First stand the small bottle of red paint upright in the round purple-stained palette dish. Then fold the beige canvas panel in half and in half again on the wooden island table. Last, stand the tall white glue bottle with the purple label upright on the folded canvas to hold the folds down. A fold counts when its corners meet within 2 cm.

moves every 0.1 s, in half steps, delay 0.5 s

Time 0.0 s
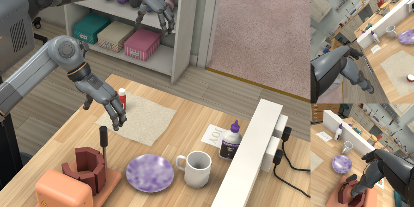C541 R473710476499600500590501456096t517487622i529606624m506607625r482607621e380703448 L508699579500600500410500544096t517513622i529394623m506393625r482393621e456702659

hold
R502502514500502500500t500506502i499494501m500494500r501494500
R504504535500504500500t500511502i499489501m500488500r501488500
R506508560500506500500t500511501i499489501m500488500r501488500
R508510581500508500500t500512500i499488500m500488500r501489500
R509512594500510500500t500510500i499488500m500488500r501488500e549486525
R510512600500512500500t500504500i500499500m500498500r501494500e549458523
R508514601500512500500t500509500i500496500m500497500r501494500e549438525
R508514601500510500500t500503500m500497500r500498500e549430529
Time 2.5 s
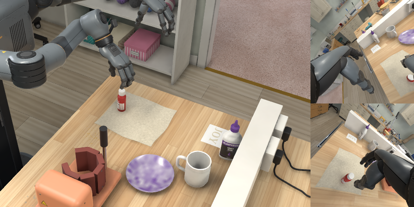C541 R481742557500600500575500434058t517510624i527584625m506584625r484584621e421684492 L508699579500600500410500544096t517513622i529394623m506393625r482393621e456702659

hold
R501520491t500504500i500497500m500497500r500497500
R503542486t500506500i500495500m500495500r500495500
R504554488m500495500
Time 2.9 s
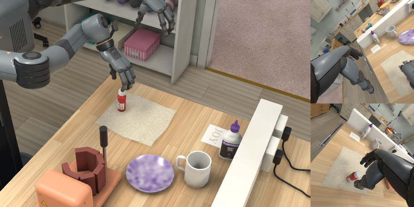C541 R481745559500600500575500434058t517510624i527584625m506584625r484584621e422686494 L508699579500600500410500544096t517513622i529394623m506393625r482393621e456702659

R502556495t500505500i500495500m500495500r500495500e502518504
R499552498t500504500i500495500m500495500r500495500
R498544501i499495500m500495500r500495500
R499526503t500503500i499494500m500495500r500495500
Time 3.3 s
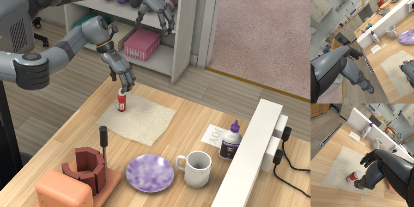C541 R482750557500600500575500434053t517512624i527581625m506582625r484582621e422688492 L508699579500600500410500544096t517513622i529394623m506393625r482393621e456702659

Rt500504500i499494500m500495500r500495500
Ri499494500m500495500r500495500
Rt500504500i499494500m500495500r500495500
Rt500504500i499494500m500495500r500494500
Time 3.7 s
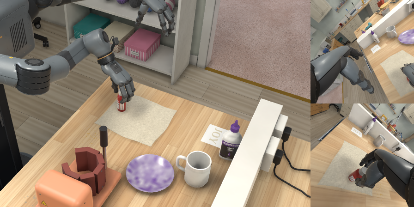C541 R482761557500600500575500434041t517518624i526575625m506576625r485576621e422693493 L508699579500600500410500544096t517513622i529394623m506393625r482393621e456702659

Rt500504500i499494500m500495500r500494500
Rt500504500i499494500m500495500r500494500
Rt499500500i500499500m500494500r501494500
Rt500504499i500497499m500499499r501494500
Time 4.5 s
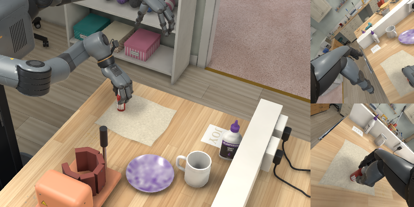C541 R482762557500600500575500434025t517523624i525563626m506565625r486563621e422693494 L508699579500600500410500544096t517513622i529394623m506393625r482393621e456702659

hold
Rt502510498
Rt502511498
R499496498
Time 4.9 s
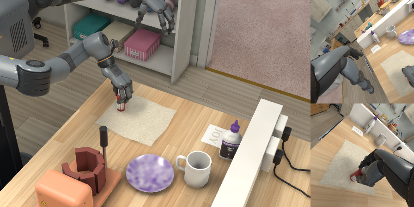C541 R482762557500600500575500434023t516525623i525563625m506566625r486559621e422693494 L508699579500600500410500544096t517513622i529394623m506393625r482393621e456702659

R499476498
R501454493t502512497i499492498m500496498
R508440473500504500500
R518436449500506500500t502513497
R527456424500508500500i499491497m500495498e482472458
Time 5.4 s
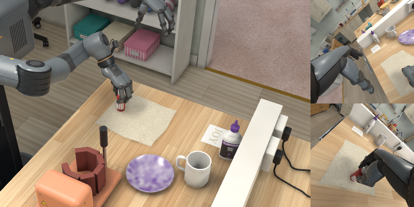C541 R482762557500600500575500434023t517525623i525563625m506565625r487557621e422693493 L508699579500600500410500544096t517513622i529394623m506393625r482393621e456702659

R531482409500510500500e478482453
R532498402500510500500e475492452
R534500401498510501500
R534498401498512501500
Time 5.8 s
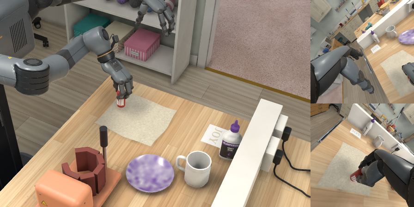C541 R483752553500600500574500433022t517525623i525563625m506565625r487557621e421688489 L508699579500600500410500544096t517513622i529394623m506393625r482393621e456702659

R532498402500512500500
R532500402500510500500
R533500404499510498500e483500475
R533500404499512498500e485494480
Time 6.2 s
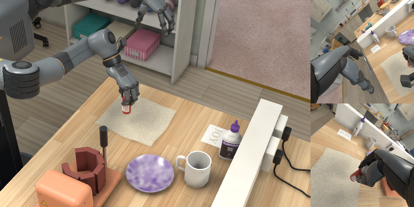C541 R490748533500600500569500428022t517525623i525563625m506565625r487557621e416686479 L508699579500600500410500544096t517513622i529394623m506393625r482393621e457703659

R532498402500510500500
R533498404500510500500
R533500404499510498500
R529520414499510498500
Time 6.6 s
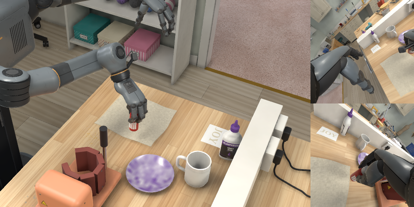C541 R497748511499600500563500422022t517525623i525563625m506565625r487557621e411686472 L508699579500600500410500544096t517513622i529394623m506393625r482393621e456702659

R523538430500508500500
R514546461500504500500
R505540487
R500522500
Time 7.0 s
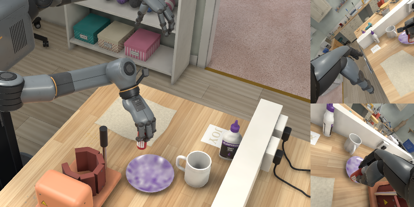C541 R505748490499600500557501418022t517525623i525563625m506565625r487557621e409687469 L508699579500600500410500544096t517513622i529394623m506393625r482393621e456702659

R498506501
hold
hold
R500506500e501494502
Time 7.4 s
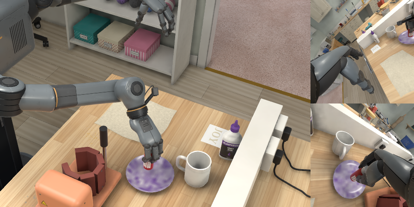C541 R509756478499600501553501415022t517525623i525563625m506565624r487557621e410692470 L508699579500600500410500544096t517513622i529394623m506393625r482393621e456702659

R500514500
R500516500
R498514501
R500508500
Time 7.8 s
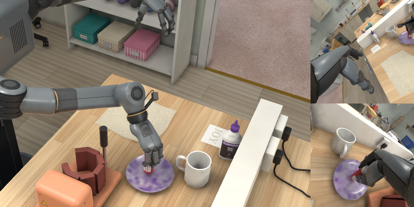C541 R509758478500600500553500415022t517525623i525563625m506565624r487557621e410693470 L508699579500600500410500544096t517513622i529394623m506393625r482393621e456702659

hold
hold
Rt501510498i500494498m500497499 Lt500498501i500502501m500503500r500503500
Rt500503500i500498500m500499500 Lt500492502i499508501m500508500r501508500
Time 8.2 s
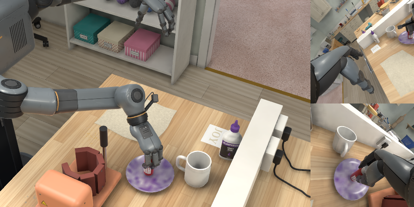C541 R509761478500600500553500415022t517525623i525563625m506565624r487557621e410693470 L508699579500600500410500544096t517513622i529394623m506393625r482393621e456702659

Rt500499500i500501500m500501500r500501500 Lt500489501i499511501m500512500r501512500
Rt500499500i500501500m500501500r500502500 Lt500490501i499511500m500512500r501512500
Rt500499500i500502500m500502500r500503500 Lt500488500i499511500m500512500r501512500
Rt500498500i500502500m500503500r500503500 Lt500488500i499512500m500512500r501512500
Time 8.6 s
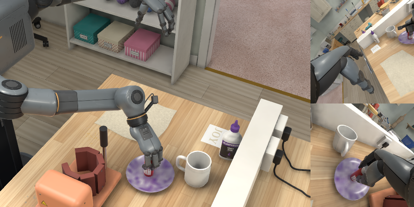C541 R509761478500600500553500415022t517525623i525562625m506565624r487557621e410694470 L508699579500600500410500544096t517513622i529394623m506393625r482393621e456702659

Rt500495500i501507500m500506500r499507500 Lt500492500i500501500m500506500r501506500
Rt500490500i501513500m500511500r498517500 Lt500493500i500504500r501506500
Rt500486500i502517500m500514500r498522500 Lt500499500m500502500r500502500
Rt500490500i501513500m500512500 Lt500497500i500505500m500504500r500503500
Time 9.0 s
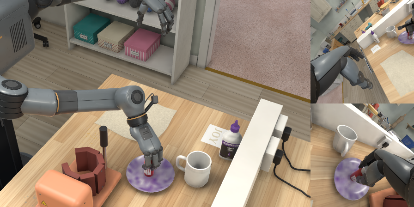C541 R509761478500600500553500415026t517523624i525564625m506566625r486558621e410694470 L508699579500600500410500544078t517501624i528407625m506406625r483406621e456702659

Rt500495500r499510500 Lt500496500i500502500m500502500
Lt500485499i499507500m500504500
Rr500502500 Lt500498500i500502500m500501500
Lt500503500
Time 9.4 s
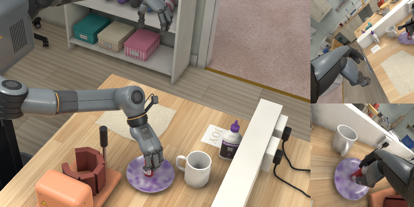C541 R509762478500600500553500415041t516516624i526574625m506575625r485570621e410694470 L508699579500600500410500544060t517491624i527413625m506414625r484416621e456702659

Li500498500
hold
hold
hold
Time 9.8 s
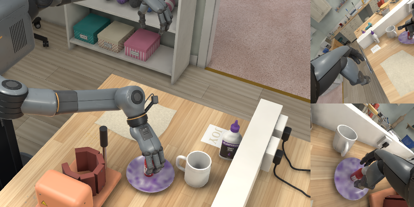C541 R509762478500600500553500415058t516509624i527583625m506584625r484584621e410694470 L508699579500600500410500544047t517483623i527419625m506418625r484418621e456702659

L499502498500502500500
L494510492500508500500
R498496501 L490522482500516500500
R498476501 L488534470500524500500
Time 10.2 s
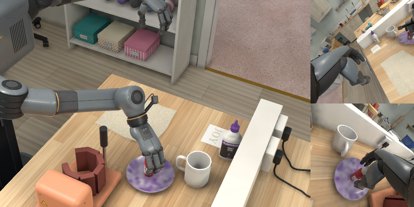C541 R509762478500600500553500415058t516509624i527583625m506584625r484584621e410694470 L508699579500600500410500544054t517488624i527418625m506418625r484418621e456702659

R498452501 L485542463500532500500
R494428507 L481548460500536500500
R485420517 L480550458498536501500
R462442540497492497500e480462478 L480550458498536501500
R440478564493484494500e469476467 L480548458499536498500
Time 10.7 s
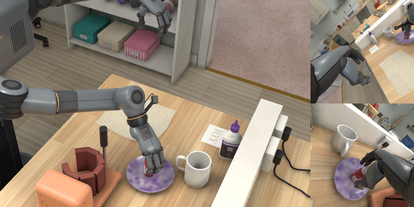C541 R509761478500600500553500415058t516509624i527583625m506584625r484584621e410693470 L507702577500600501414500551054t517489624i527418625m506418625r484418621e456705658

R430502575492482492500e471486471 L480548458499536498500
R429512578492484492500 L480548458500536500500
R429516578493484494500 L483550459500536500500
R429516580493484494500 L483550459498536501500
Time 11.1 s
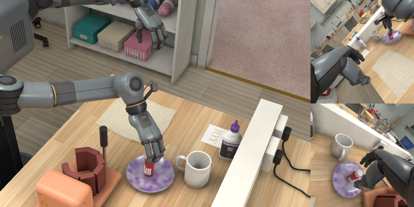C541 R507746480501600500553500415058t516509624i527583625m506584625r484584621e407685467 L503713568500600500430500572054t517489624i527418625m506418625r484418621e456711656

R429516580493484494500e500506500 L483552459498534501500
R429516580494484496500e507502506 L481550460500534500500
R429516578494484496500e509504507 L481550460500536500500
R429516578493484494500e517510515 L483552459500536500500
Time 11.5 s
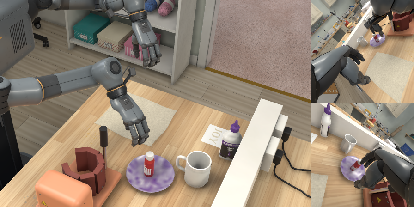C541 R492746496507600494563491423058t516509624i527583625m506584625r484584621e402684461 L499724559500600501453500588054t517489624i527418625m506418625r484418621e457717653

R431516579493484494500e523516525 L483552459498536501500
R436516581493482494500e530512531 L484552461497536499500
R446520588493482494500e541518541 L483556464500536500500
R459518593496480495500e545516555 L484552461500536500500
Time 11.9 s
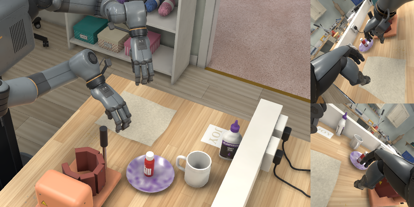C541 R477749513512599490572484432058t516509624i527583625m506584625r484584621e402685462 L496735550500600500478500597054t517489624i527418625m506418625r484418621e458722647

R474524598497474497500 L482556462500536500500
R492524599499468498500 L485554463497536499500
R506526597501466502500e533510558 L483554466498534501500
R514526596501466502500e528506557 L484550468500530500500
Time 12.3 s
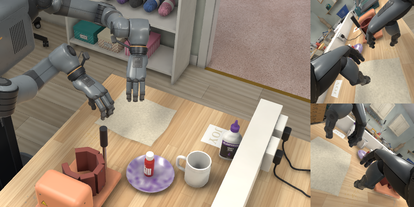C541 R463752531519597487579477443058t516509624i527583625m506584625r484584621e409688469 L492746541500600500505500600054t517489624i527418625m506418625r484418621e459726640

R518524594500468500500e527508560 L489538474499524498500
R517522588500472500500e521512554 L493526483499518498500e501508478
R516516569502478499500e513510542 L497510493
R511510547502484499500
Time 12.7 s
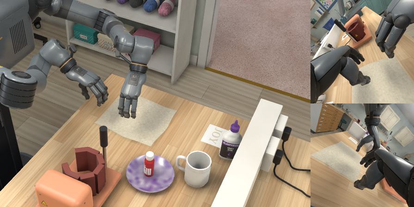C541 R458757552524596489588474461058t516509624i527583625m506584625r484584621e417692482 L489759533500600499532501595054t517489624i527418625m506418625r484418621e461730631

R503508523 L497502499
R500502506503496501500
hold
hold
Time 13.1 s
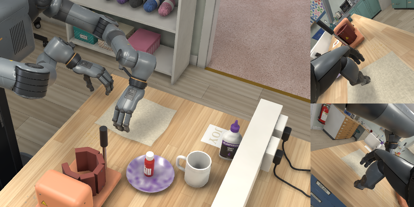C541 R462762572525597494595474481058t516509624i527583625m506584625r484584621e422694494 L487766528500600500547500588054t517489624i527418625m506418625r484418621e461730626

hold
hold
Rt505503500i500504499m500501500
Rt531519499i502518497m500510501r500504500
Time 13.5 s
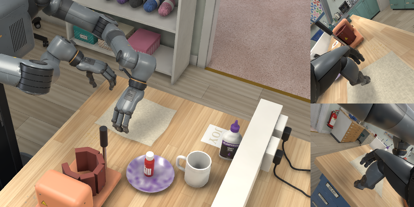C541 R463764576525597496596474486058t516509624i527583625m506584625r484584621e423694495 L486766528500600499547500588054t517489624i527418625m506418625r484418621e461730626

Rt552542487i504537489m500533499r499517500
Rt550563469i505546480m500555487r496543490
Rt521572455i504537479m500551481r495549481
Rt491559461m500532482r496539478
Ri501509492r498520484
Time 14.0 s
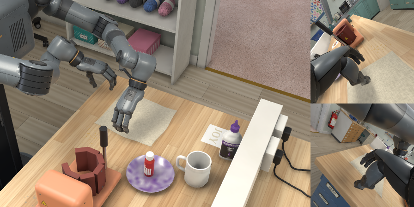C541 R463763576525597497596474486058t519510624i527586625m506585625r484585621e422694495 L486766528500600499547500588054t517489624i527418625m506418625r484418621e461730626

Rt486514492i501507493m500508492r499509491
Rt493504498m500506494
R502512499 L501504502
R506532500t500500499 L501514502
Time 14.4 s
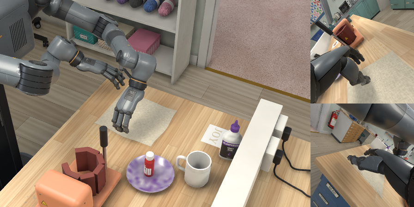C541 R463763576525597497596474486041t577580588i532634605m506641612r480630610e422694495 L486766528500600499547500588054t517489624i527418625m506418625r484418621e461730626

R509556501t499501500e503526516 L503522501
R513578499t498501500e502534521 L503524501
R513580499e500540520 L503524501
R509568501e498534516 L502520499
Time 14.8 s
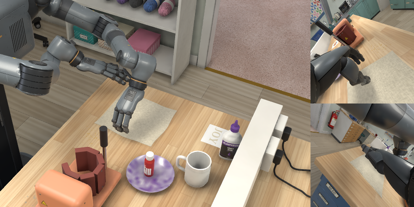C541 R463764576525597497596474486028t560602574i533643597m506652602r478644597e422695495 L486766528500600499547500588054t517489624i527418625m506418625r484418621e461730626

R504552500 L499516498
R502538499 L498514501
R500524500 L498510501
hold
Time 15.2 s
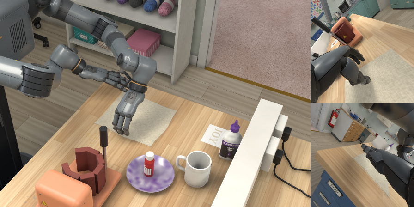C541 R465777576525597496596474486029t560602574i533643596m506653601r478644597e423702499 L487771528500600500547500588054t517489624i527418625m506418625r484418621e460733626

R500502500
Rm500498502
hold
Rm500498503 L500502500
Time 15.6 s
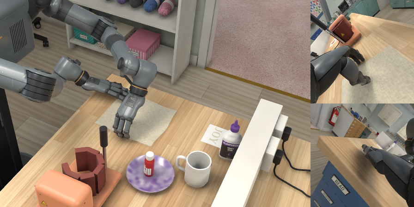C541 R466788576525597497596474486028t558603574i533643596m506653601r478644597e422707501 L487774529500600500547500588054t517489624i527418625m506418625r484418621e459734626

Rm500498503 L500504500
L500506500
Rm500497503
Rm500497503
hold
R500502500m500497504 Lt499499500
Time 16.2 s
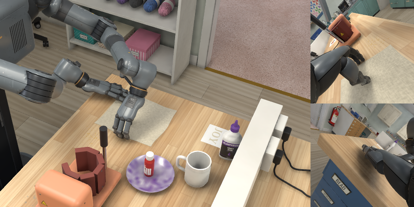C541 R466788576526597497596474486029t558603574i533643596m506654600r478644597e422707501 L487775528500600499547500588054t517489624i527418625m506418625r484418621e459734626

Lt500494500i500505500m500505500r500505500
R500504500 L503506503
Rm500496504 L505506507i500505500m500505500r500505500
L505506507i500505500m500505500r500505500
L502506506t500496500i499505500m500505500r500505500
Rm500495505 L502506506t500496500i499505500m500505500r500505500
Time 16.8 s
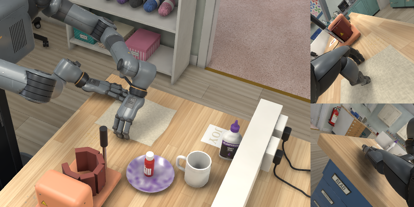C541 R466788576526596497596474486029t558603574i533643596m506654600r478644597e422707501 L487775528501600500547500588054t517489624i527419625m506418625r484418621e459734625

L505506507t500496500i499505500m500505500r500505500
L505506507t500496500i499506500m500506500r500505500
L505506507t500496500i499506500m500506500r500505500
L503506507t499496500i499506500m500506500r500505500
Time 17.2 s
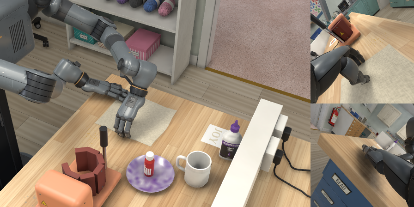C541 R466788576526596496595473486029t558603574i533643596m506654600r478644597e422707501 L488775529501600500547500588043t517484624i526425625m506424625r485424621e459733626

Rm500495506 L504506509t499496500i499506500m500506500r500505500
L506506508t500496500i499507499m500506499r500505500
L506506508t500496500i499507499m500506499r500505500
L505506507t500496500i499507499m500506499r500505500
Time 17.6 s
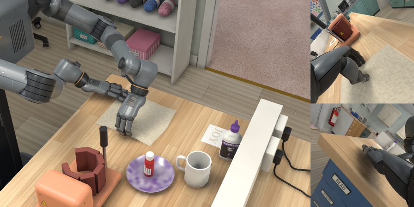C541 R466788576526596496595473486029t558603574i533643596m506653600r478644597e422707501 L488775530500600500547500588033t517480623i526431625m506430625r485431621e459733627

L505506507t500496500m500505500r500506500
L506506508t500496500i500505500m500505500r501506500
L506506508t500496500i500505500m500505500r501506500
L506506508t500496500i499506500m500505500r501506500
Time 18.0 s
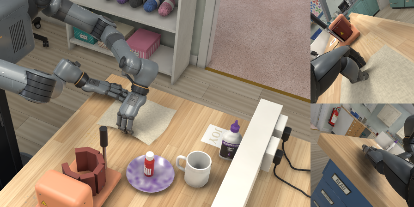C541 R466788576527596496595473486029t558603574i533643596m506653601r478644597e422707501 L489775532500600499547500588021t517475623i525438625m506437625r486437621e459733628

L505506507t500495500i499507499m500505500r501506500
L505506507t500494500i499508499m500506500r501506500
Rm500494506 Lt500499500i500504499m500506499r500505499
L502508504t500497500i500505499m500502499
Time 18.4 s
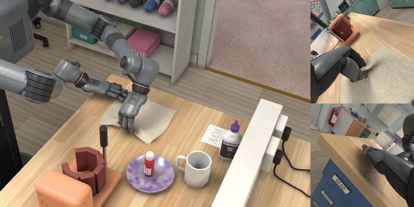C541 R466788576527596496595473486029t558603574i533643596m506653601r478644597e422707501 L489775533500600499547500588013t517471623i524442625m506443625r487443621e459733629

Lt501487497i499510497m500504498
Lt502477492i499513494m500507496r500501500
Lt503470488i499516493m500509496
L503498503499500503500m500510495
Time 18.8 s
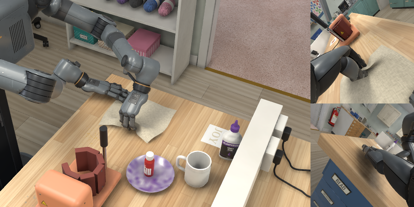C541 R466788576527596496595473486029t558603574i533643596m506653601r478644597e422707501 L490774534500600499547500588005t517468624i524445626m506447626r487450622e459733629

Rm500495506 L504478505
L507454512496500502500t504471488i499517492m500510495
L512438523493500503500
L518434533490500506500t504471488
